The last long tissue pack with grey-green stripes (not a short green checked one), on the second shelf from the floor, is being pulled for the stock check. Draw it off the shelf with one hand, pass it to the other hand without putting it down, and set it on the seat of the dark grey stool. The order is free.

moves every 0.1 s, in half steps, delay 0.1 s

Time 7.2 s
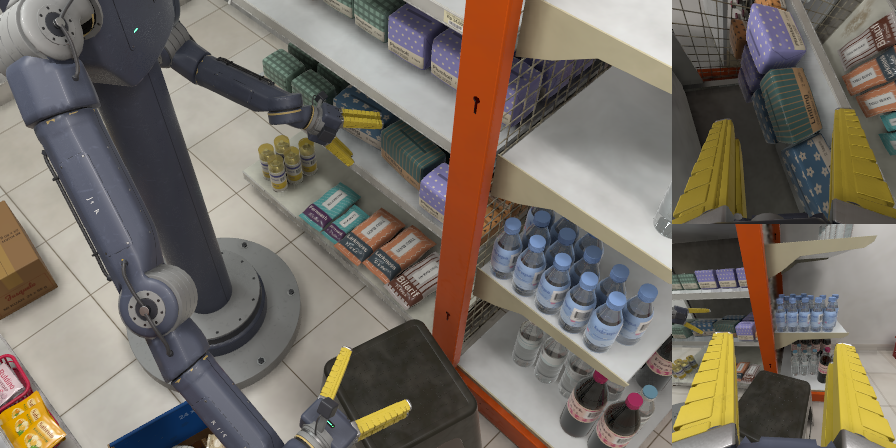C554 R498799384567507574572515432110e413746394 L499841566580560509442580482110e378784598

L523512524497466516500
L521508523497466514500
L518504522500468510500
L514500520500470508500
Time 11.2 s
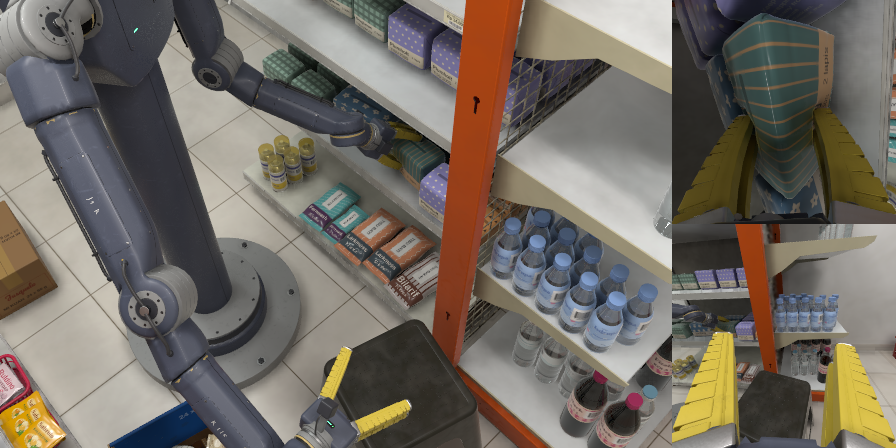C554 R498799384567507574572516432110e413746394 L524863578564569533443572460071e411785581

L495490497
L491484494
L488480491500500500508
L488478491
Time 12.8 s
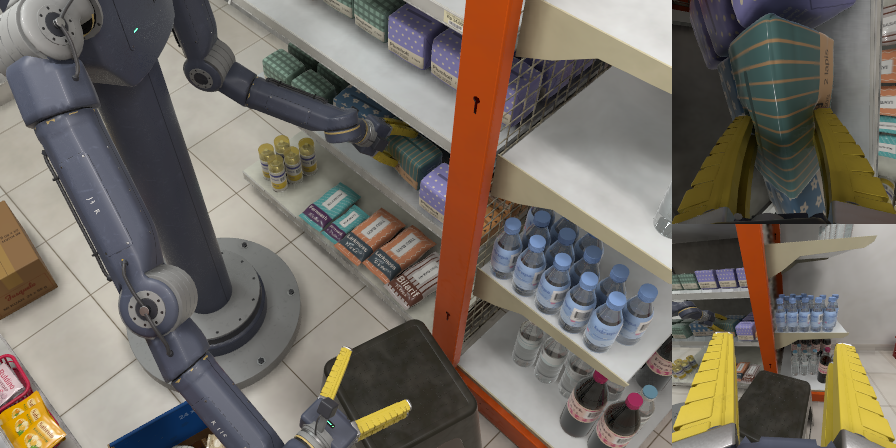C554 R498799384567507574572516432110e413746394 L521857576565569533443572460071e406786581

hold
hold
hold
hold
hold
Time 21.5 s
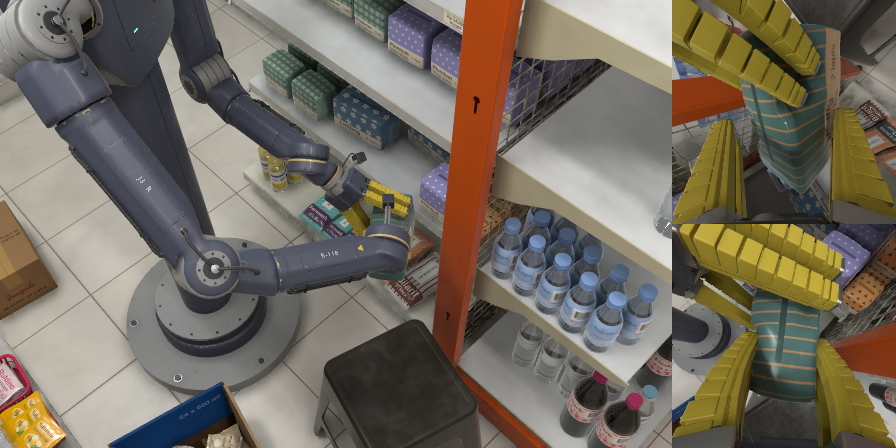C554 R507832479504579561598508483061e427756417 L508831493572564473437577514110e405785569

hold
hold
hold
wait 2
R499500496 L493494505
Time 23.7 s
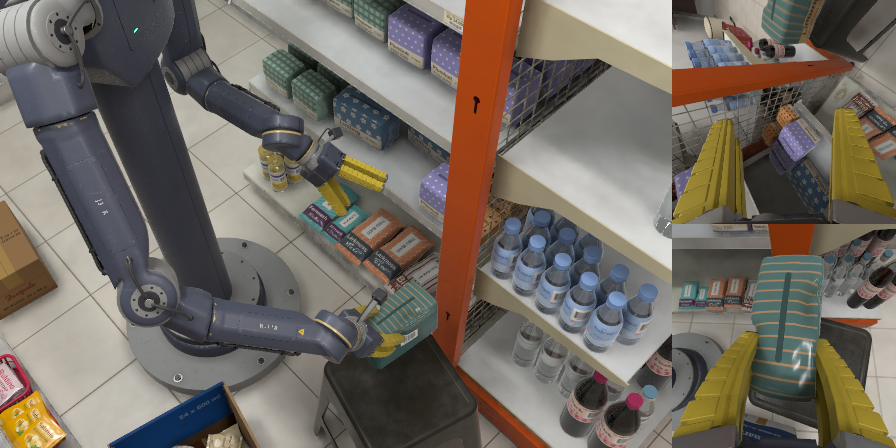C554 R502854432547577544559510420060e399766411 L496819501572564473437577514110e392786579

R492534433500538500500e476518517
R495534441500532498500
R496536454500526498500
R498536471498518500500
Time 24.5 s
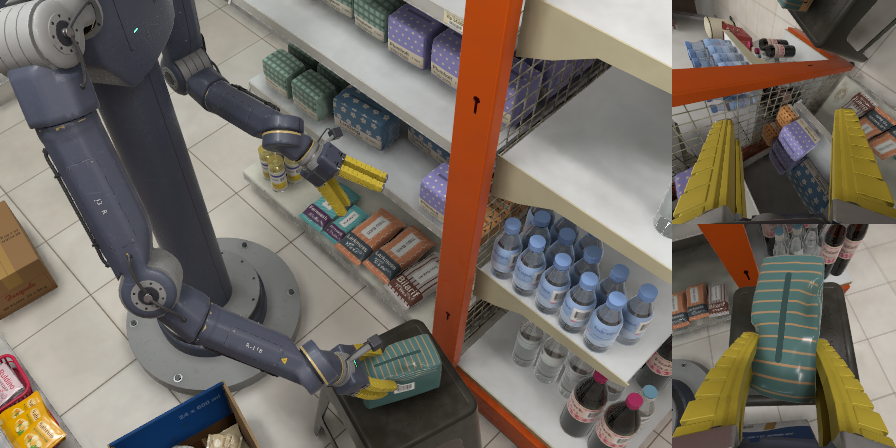C554 R500868418557577530535510407060e401770419 L496819501572564474437577514110e392786579

R500512502
R500506500
R500502500
hold
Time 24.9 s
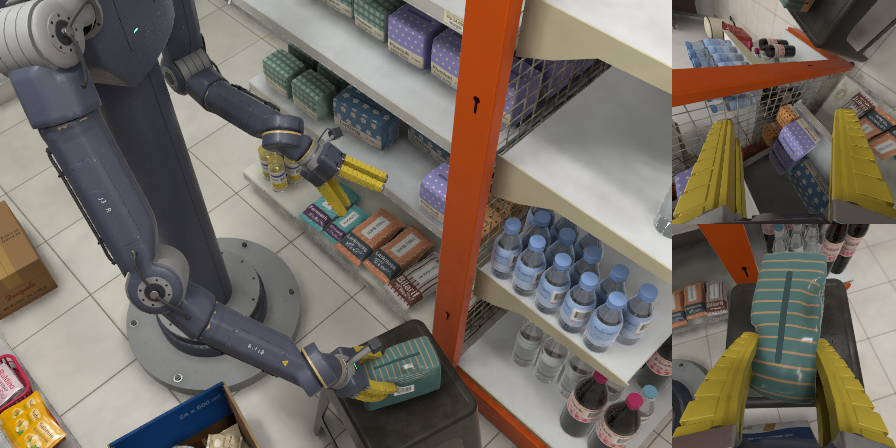C554 R500869418557577530535510407060e402770420 L496819501572564473437577514110e392786579

hold
hold
hold
hold
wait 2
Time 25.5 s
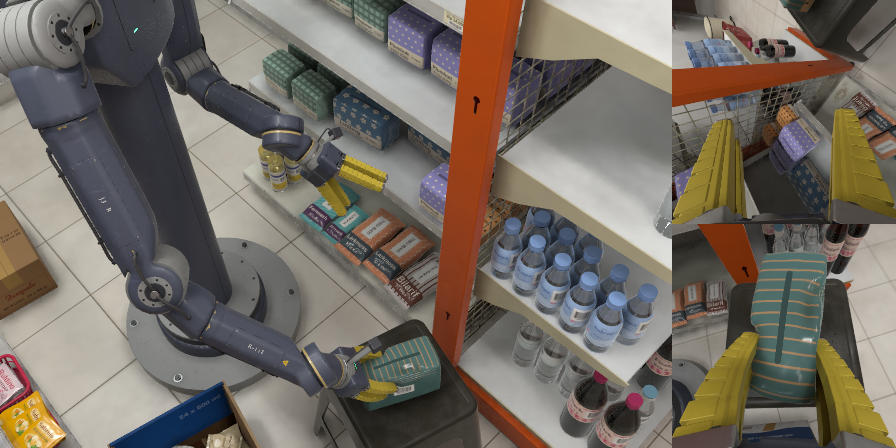C554 R500869418557577530535510407060e402770420 L496819501572564473437577514110e392786579

hold
R500500500500500500540
R500500500500500500540
R500500500500500500540
R500500500500500500540
R500500500500500498540
R500500500500500498536
hold
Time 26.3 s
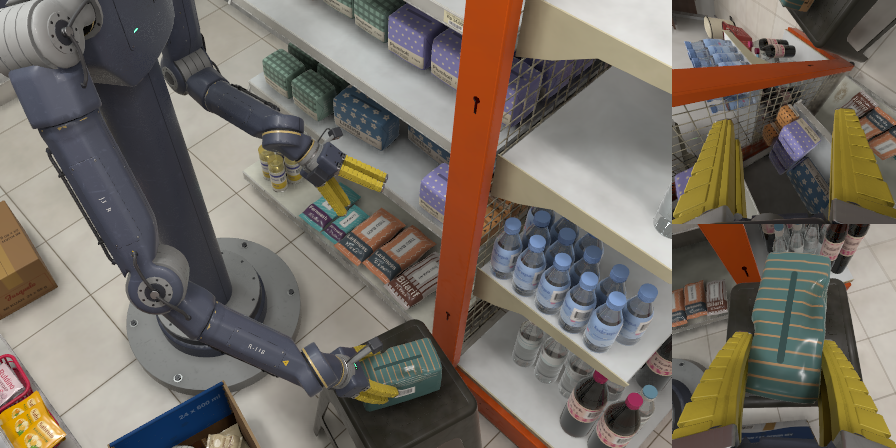C554 R500869418557576530535510407089e402770420 L496819501572564473437577514110e392786579

hold
hold
hold
hold
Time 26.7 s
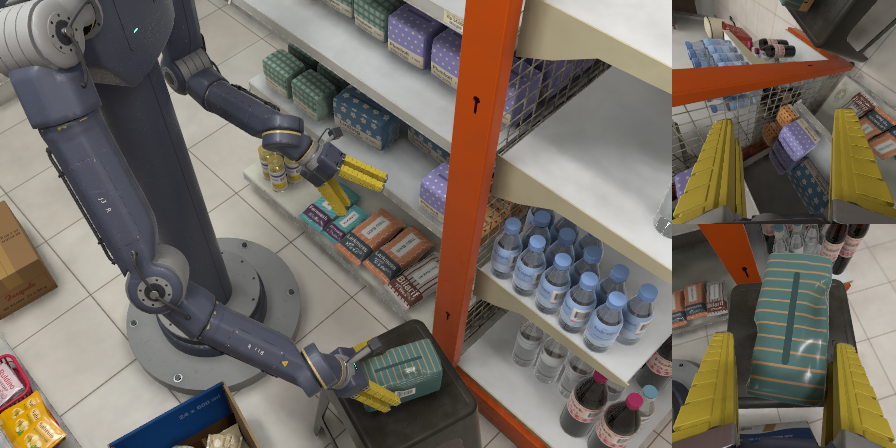C554 R500869418557576530535510407110e402770420 L496819501572564473437577514110e392786579

R495490497
R487476493
R477454485
R467434482
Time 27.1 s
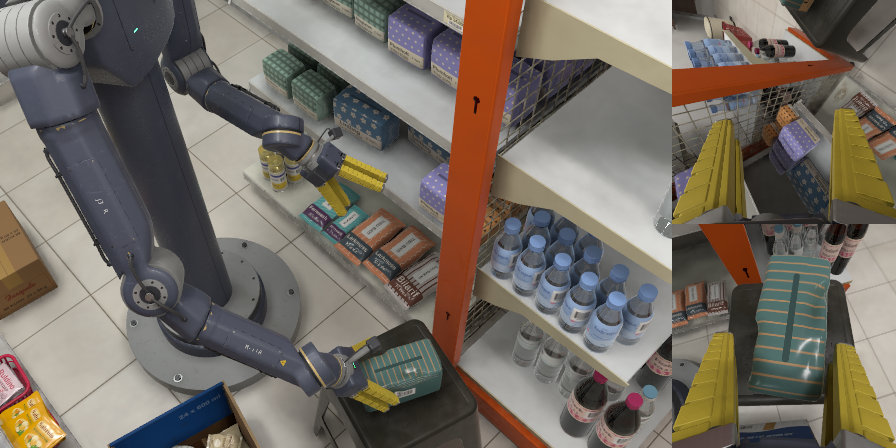C554 R499866417557577530535510407110e396769415 L496819501572564473437577514110e392786579

R460420479
R457416480502500500500e420470435
R460418479e429468443
R462422479
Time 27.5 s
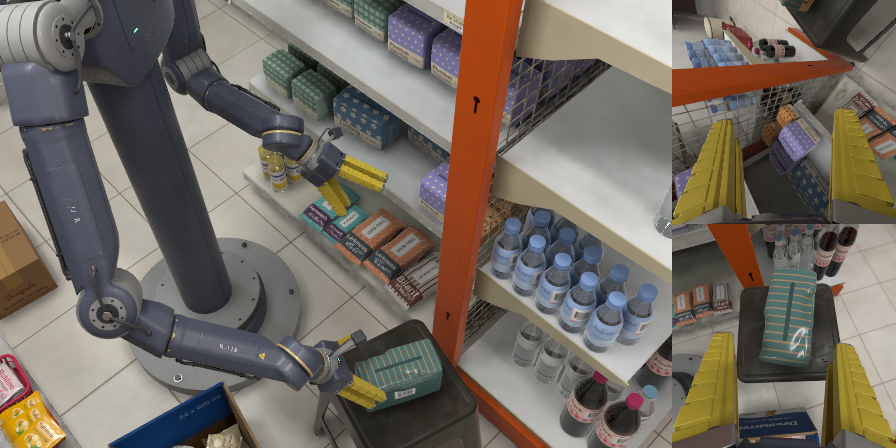C554 R491850413557577529534510407110e379763402 L496819501572564473437577514110e392786579

R469438483
R480458489
R491478496
hold
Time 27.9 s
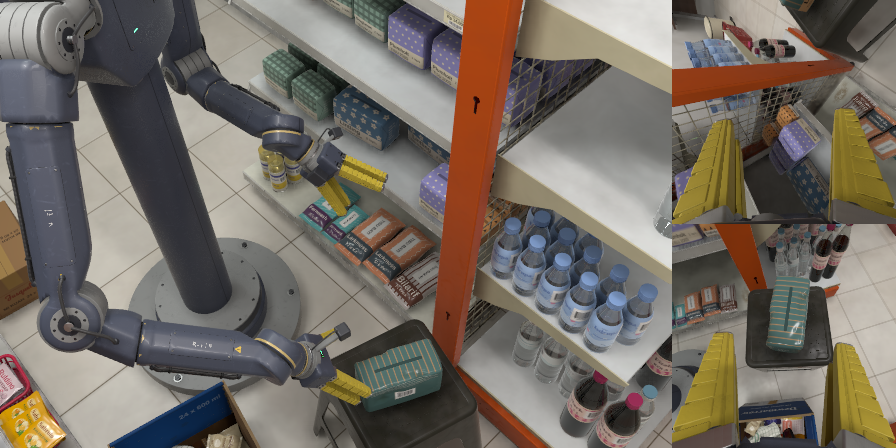C554 R485839410557577529534510407110e372758396 L496819501572564473437577514110e392786579

hold
hold
hold
hold
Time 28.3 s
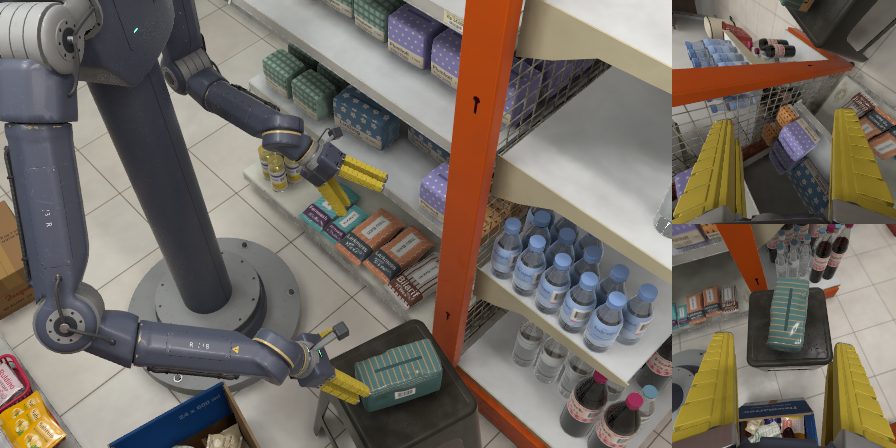C554 R485838410557577530535511407110e372758396 L496819501572564473437577514110e392786579

hold
hold
hold
hold
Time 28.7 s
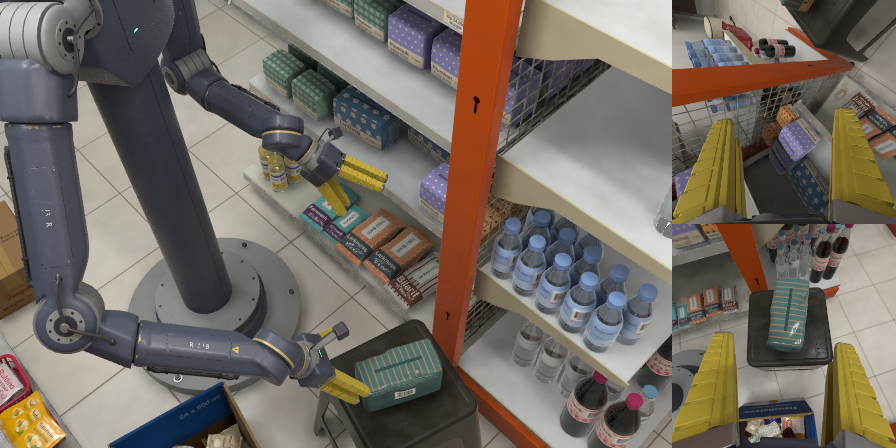C554 R485838410557577530535511407110e372758396 L496819501572564473437577514110e392786579

hold
hold
hold
hold
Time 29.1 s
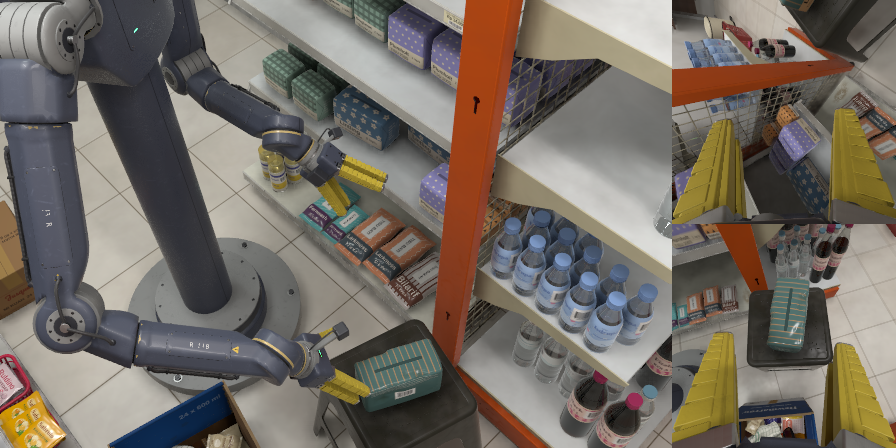C554 R485838410557577530535511407110e372758396 L496819501572564473437577514110e392786579

done
